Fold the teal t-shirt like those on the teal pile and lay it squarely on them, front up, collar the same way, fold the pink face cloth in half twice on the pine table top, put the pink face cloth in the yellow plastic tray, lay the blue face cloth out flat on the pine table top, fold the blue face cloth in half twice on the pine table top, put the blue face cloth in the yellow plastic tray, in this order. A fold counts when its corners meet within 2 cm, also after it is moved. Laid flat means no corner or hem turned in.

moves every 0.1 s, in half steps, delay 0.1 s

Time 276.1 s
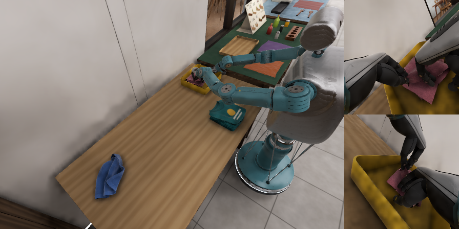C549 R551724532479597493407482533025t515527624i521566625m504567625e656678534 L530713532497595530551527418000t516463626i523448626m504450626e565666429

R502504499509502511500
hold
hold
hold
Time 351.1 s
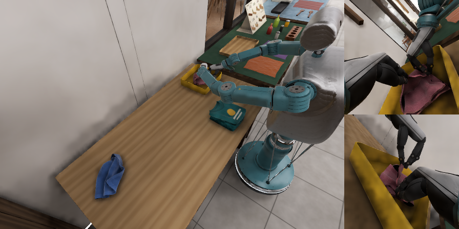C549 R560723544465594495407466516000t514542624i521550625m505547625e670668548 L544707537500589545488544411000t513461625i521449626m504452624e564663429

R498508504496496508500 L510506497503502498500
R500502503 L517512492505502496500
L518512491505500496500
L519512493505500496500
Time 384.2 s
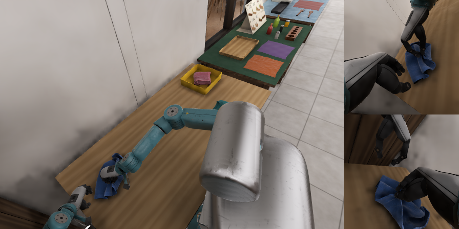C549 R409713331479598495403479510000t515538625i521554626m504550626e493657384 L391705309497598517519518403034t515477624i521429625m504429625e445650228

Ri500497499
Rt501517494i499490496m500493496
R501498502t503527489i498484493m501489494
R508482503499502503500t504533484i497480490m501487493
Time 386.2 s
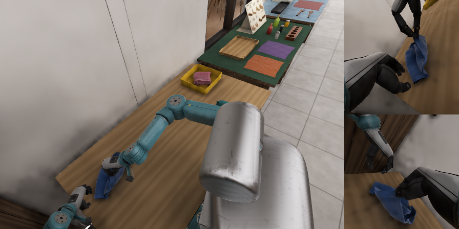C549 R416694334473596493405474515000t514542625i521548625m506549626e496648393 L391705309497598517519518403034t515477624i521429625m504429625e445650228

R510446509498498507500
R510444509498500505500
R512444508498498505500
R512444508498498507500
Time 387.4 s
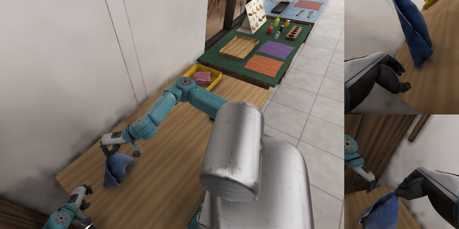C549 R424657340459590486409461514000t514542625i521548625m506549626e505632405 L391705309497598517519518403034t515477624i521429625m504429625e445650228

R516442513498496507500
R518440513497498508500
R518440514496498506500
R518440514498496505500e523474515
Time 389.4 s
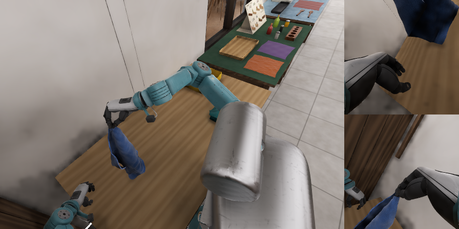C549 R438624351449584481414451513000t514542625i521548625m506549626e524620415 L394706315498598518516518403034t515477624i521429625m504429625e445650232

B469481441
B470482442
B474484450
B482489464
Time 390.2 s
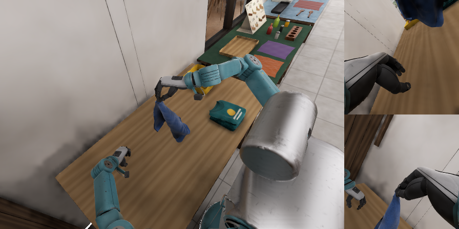C549 R478624381446584493420450533000t514542625i521548625m506549627e576620422 L427705356501598517492517402034t515477624i521429625m504429625e455650263

hold
hold
hold
hold
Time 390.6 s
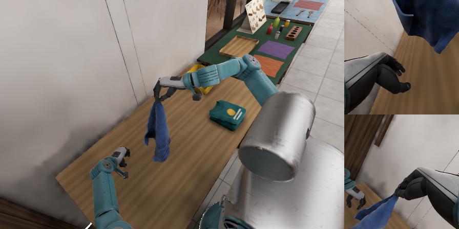C549 R477624381446584493420451533000t514542625i521548625m506549627e575620422 L426705356501598518492518402034t515477624i521429625m504429625e455650263

hold
hold
hold
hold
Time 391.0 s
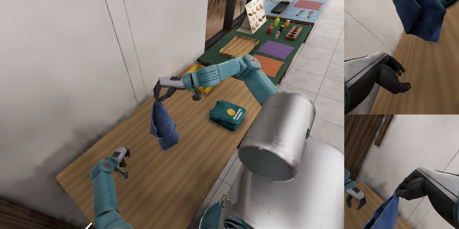C549 R478624381446584493420451533000t514542625i521548625m506549627e576620422 L426705356501598518492518402034t515477624i521429625m504429625e455650263

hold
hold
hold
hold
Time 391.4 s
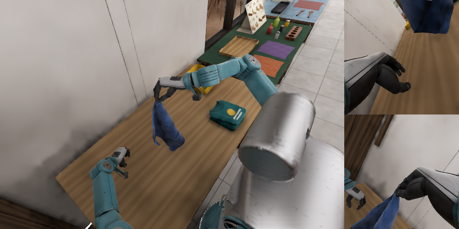C549 R478624381446584493420451533000t514542625i521548625m506549627e576620422 L426705356501598518492518402034t515477624i521429625m504429625e455650263

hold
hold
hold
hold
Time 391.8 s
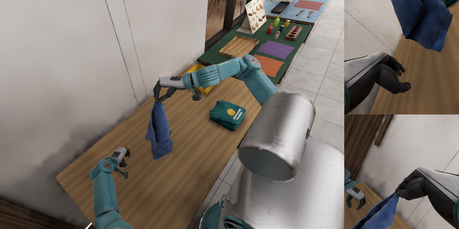C549 R478624381446584493420451533000t514542625i521548625m506549627e576620422 L426705356501598518492518402034t515477624i521429625m504429625e455650263

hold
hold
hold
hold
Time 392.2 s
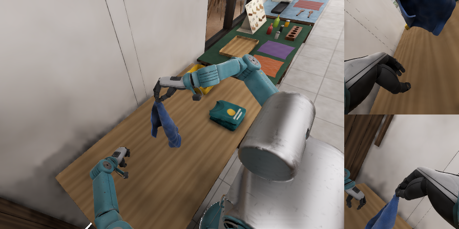C549 R478624381446584493420451533000t514542625i521548625m506549627e576620422 L426705356501598518492518402034t515477624i521429625m504429625e455650263

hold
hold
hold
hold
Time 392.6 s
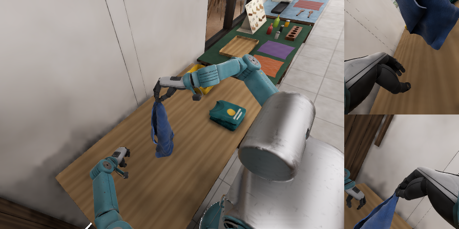C549 R477624381446584493420451533000t514542625i521548625m506549627e576620422 L426705356501598518492518402034t515477624i521429625m504429625e455650263

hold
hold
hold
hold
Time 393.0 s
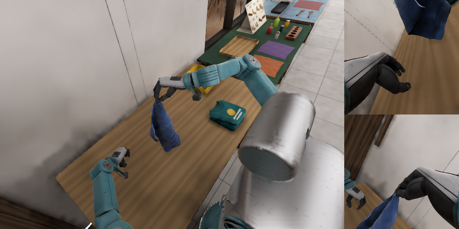C549 R477624381446584493420451533000t514542625i521548625m506549627e576620422 L426705356501598518492518402034t515477624i521429625m504429625e455650263

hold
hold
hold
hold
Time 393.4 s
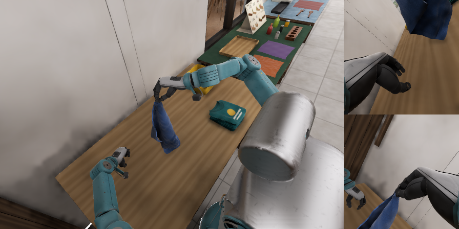C549 R478624381446584493420451533000t514542625i521548625m506549627e576620422 L426705356501598518492518402034t515477624i521429625m504429625e455650263

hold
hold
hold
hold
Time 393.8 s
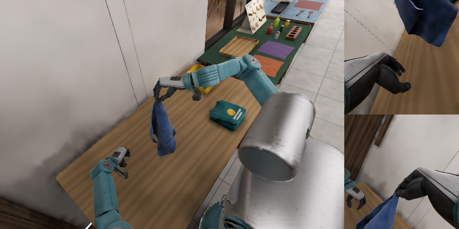C549 R477624381446584493420451533000t514542625i521548625m506549627e576620422 L426705356501598518492518402034t515477624i521429625m504429625e455650263

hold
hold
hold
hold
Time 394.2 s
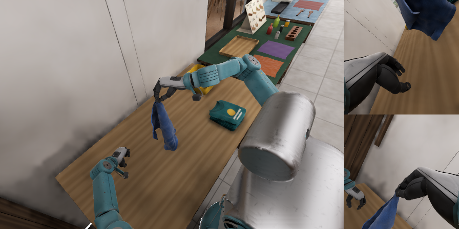C549 R478624381446584493420451533000t514542625i521548625m506549627e576620422 L426705356501598518492518402034t515477624i521429625m504429625e455650263

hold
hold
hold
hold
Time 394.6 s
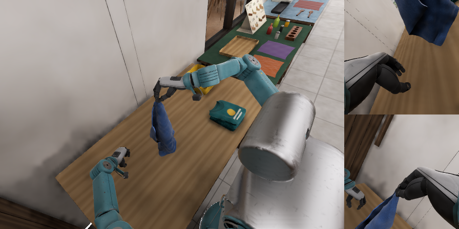C549 R477624381446584493420451533000t514542625i521548625m506549627e576620422 L426705356501598518492518402034t515477624i521429625m504429625e455650263

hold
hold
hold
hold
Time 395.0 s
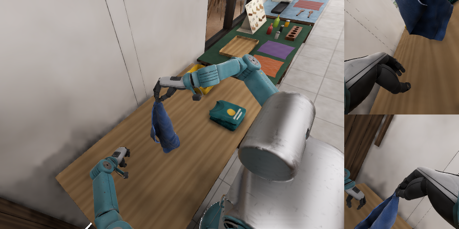C549 R477624381446584493420451533000t514542625i521548625m506549627e576620422 L426705356501598518492518402034t515477624i521429625m504429625e455650263

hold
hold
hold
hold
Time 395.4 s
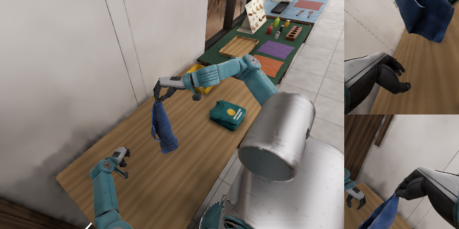C549 R478624381446584493420451533000t514542625i521548625m506549627e576620422 L426705356501598518492518402034t515477624i521429625m504429625e455650263

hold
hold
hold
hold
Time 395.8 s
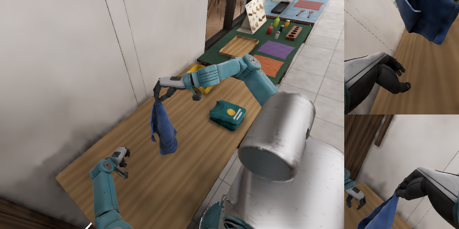C549 R478624381446584493420451533000t514542625i521548625m506549627e576620422 L426705356501598518492518402034t515477624i521429625m504429625e455650263

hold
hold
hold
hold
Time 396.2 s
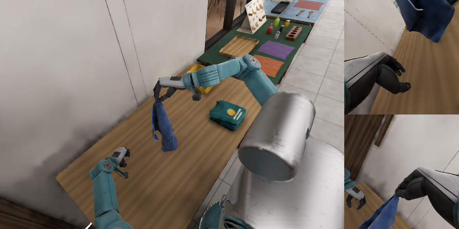C549 R477624381446584493420451533000t514542625i521548625m506549627e576620422 L426705356501598518492518402034t515477624i521429625m504429625e455650263

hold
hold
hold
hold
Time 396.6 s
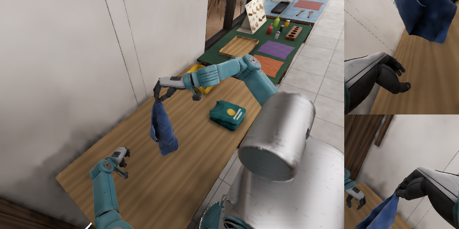C549 R477624381446584493420451533000t514542625i521548625m506549627e576620422 L426705356501598518492518402034t515477624i521429625m504429625e455650263

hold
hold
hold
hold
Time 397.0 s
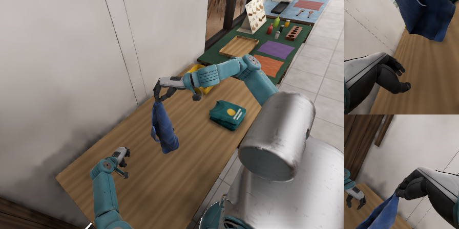C549 R478624381446584493420451533000t514542625i521548625m506549627e576620422 L426705356501598518492518402034t515477624i521429625m504429625e455650263

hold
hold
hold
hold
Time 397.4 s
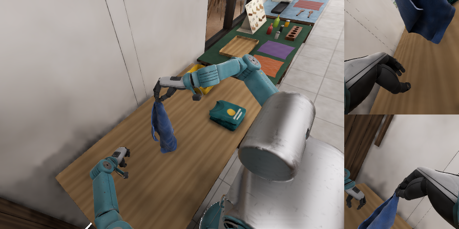C549 R478624381446584493420451533000t514542625i521548625m506549627e576620422 L426705356501598518492518402034t515477624i521429625m504429625e455650263

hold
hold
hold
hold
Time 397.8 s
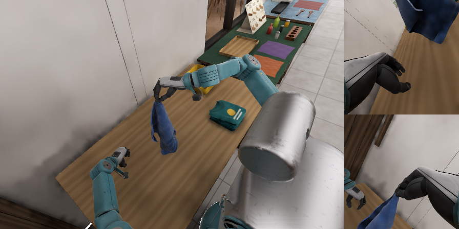C549 R477624381446584493420451533000t514542625i521548625m506549627e576620422 L426705356501598518492518402034t515477624i521429625m504429625e455650263

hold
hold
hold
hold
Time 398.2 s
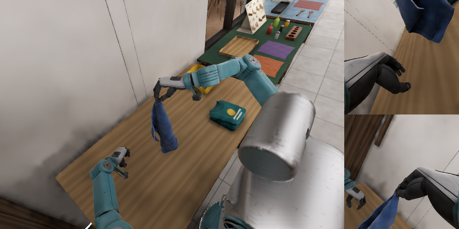C549 R477624381446584493420451533000t514542625i521548625m506549627e576620422 L426705356501598518492518402034t515477624i521429625m504429625e455650263

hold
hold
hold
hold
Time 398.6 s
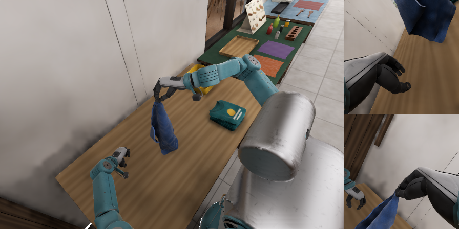C549 R478624381446584493420451533000t514542625i521548625m506549627e576620422 L426705356501598518492518402034t515477624i521429625m504429625e455650263

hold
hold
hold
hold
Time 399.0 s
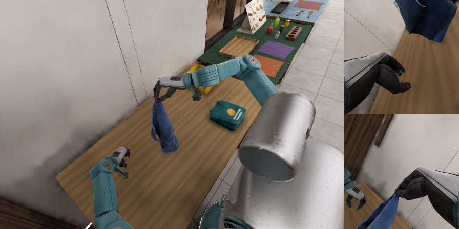C549 R478624381446584493420451533000t514542625i521548625m506549627e576620422 L426705356501598518492518402034t515477624i521429625m504429625e455650263

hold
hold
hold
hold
